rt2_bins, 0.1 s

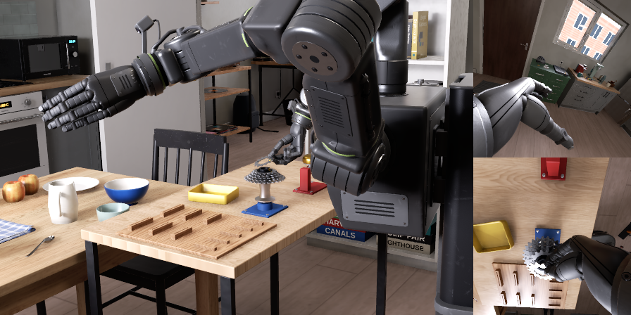R 464 -468 147, 70 60 -40, -34 -21 -92, 0, tips 12 35 104, 21 43 105, 6 44 104, -8 34 48, -18 34 44. L 450 405 425, 89 4 -45, 4 -100 0, 81, tips 13 10 103, 18 -89 104, 3 -89 105, -11 -90 102, -24 -88 86. Base. Camera -186 1182 567, 41 -88 -23, -91 -41 -3

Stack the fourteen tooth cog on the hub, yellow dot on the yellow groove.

0 128 128 128 128 128 128 255 129 128 128 128 128 128 128 128 128 128 128 128 128 129 127 128 128 128 128 128 128 0 128 128 128 128 128 128 128 128 128 128 128 128 128 128 128 128 128 128
